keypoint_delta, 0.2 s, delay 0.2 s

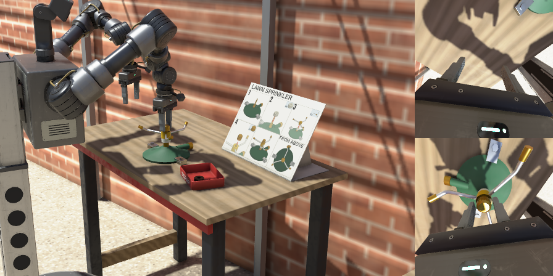R -162 657 2113, 0 100 0, -44 0 -90, 39. L -326 602 2340, 0 100 0, -41 0 -91, 81. Base. Camera 1619, 0 32 95, 100 0 0

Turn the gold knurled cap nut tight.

R500500499478499468523499534 L500500500 B500500500
